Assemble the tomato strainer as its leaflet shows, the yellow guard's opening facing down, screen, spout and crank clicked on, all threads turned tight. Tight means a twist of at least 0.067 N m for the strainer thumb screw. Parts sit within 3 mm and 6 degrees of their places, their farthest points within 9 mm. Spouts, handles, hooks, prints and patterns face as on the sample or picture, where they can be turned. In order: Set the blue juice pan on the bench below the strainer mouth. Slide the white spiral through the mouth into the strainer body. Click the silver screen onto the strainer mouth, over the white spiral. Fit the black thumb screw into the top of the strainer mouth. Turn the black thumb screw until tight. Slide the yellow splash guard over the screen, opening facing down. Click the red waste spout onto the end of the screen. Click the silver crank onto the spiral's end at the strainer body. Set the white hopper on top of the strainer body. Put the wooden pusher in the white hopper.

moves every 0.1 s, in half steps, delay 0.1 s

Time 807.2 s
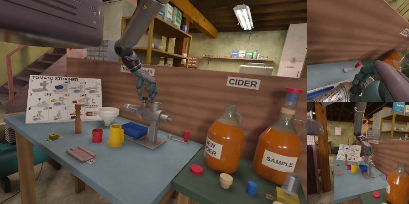C512 R493535438499600501600501508019t515528624i523561625m507562625r490542556l478541551e506423373

R497498495499648498500
R497498495498648501500
R498498497498648501500
R496498498498648501500
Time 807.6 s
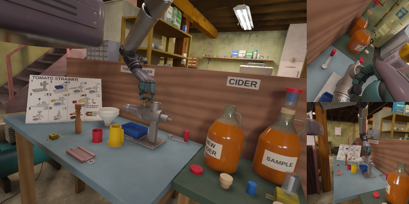C512 R493535437500600501576500434018t514528624i523561625m507563625r490542556l478541551e501433381

R497498495500648500500
R495498496500640500500
R497498495500602500500
R497498495498560501500
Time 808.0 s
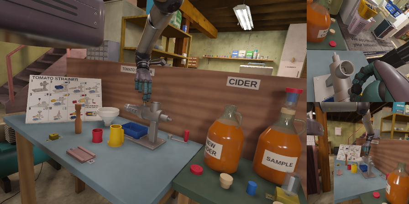C512 R493535437501600501508500400018t514529624i524562625m507564625r490542556l478541551e501443383

hold
hold
hold
hold
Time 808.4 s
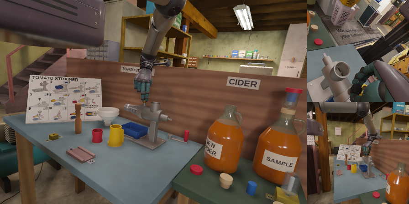C512 R493535437500600500490500401018t515529624i524562625m507564625r490542556l478541551e502446382

R497498495502542499500
R497498495502586499500
R497498495502624499500
R498498497500640500500
